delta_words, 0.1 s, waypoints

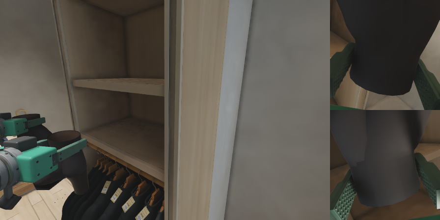R -264 182 357, 15 14 98, -99 0 15, 80. L -533 182 535, -15 14 98, -99 0 -15, 81. Base. Head 10 14. Camera 1897, 0 25 97, 100 0 0

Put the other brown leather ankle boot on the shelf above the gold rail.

R left 1 up 1 tipaway 0 close 9 L up 1 near 1 tipaway 0 close 9 B521490500 E500500
